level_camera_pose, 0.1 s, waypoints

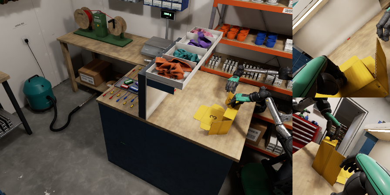R 694 1021 1337, -21 83 -52, -59 -53 -61, 67, tips 15 5 124, 21 87 125, 4 88 125, -12 88 122, -27 90 109. L 628 968 1115, -18 98 12, 81 22 -54, 0, tips 12 -52 119, 20 -49 125, 2 -50 124, -12 -50 122, -28 -87 110. Base. Camera 1982, 1 63 78, 100 -1 0
R674755584479583448441447439067t500500500i500500500m500500500r500500500l500500500 L657742529482598512581522446000t500500500i500500500m500500500r500500500l500500500 B500500500

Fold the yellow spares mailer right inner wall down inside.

R681759576479577440444440443068i501501500l499499500 L657744528483598512582521446000t508473483i498521489m503510495r500499500l501500500
